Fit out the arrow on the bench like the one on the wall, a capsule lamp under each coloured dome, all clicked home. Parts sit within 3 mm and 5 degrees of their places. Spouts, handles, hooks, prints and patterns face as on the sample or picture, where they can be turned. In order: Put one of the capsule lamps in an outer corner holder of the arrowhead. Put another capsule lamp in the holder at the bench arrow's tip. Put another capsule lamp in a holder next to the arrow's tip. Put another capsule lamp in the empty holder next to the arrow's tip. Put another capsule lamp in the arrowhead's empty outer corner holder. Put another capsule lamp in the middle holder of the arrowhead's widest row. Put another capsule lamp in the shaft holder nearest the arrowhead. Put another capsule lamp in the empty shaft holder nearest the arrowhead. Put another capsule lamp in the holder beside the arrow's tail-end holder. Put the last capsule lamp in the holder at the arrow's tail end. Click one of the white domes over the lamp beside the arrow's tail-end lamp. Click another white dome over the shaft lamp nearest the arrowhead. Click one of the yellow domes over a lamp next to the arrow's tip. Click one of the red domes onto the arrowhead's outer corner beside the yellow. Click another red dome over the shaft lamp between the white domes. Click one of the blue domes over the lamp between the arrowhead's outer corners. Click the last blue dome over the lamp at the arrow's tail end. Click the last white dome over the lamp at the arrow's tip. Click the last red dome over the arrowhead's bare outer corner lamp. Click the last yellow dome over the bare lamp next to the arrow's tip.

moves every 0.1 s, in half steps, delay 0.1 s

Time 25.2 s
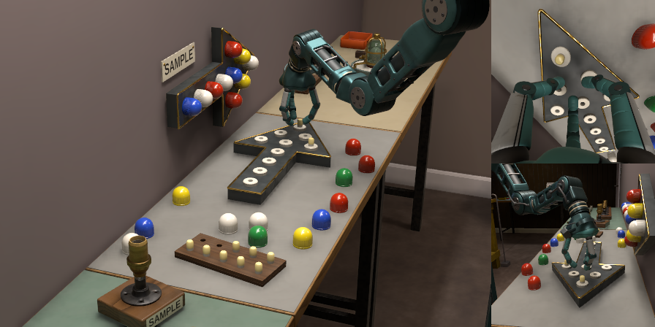C523 R532698777500600501532501405033t500475652i522512652m479512652e574658708

R474502392497486500500
R472502393499488499500
R474502395499488499500
R474502395497488500500
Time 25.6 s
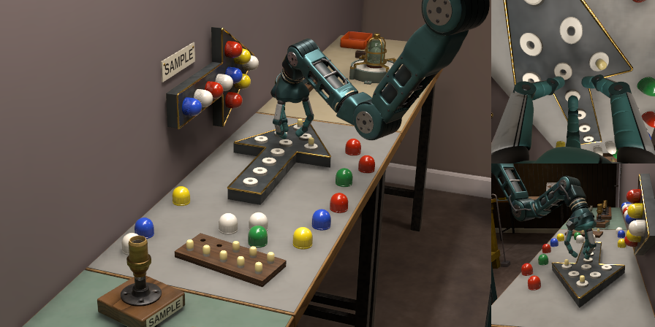C523 R526698754500600501541501409033t500475652i522512652m479512652e575666694

R472502393497488500500t500499500
R474502395500486500500
R475504394500486500500
R474504395497488500500
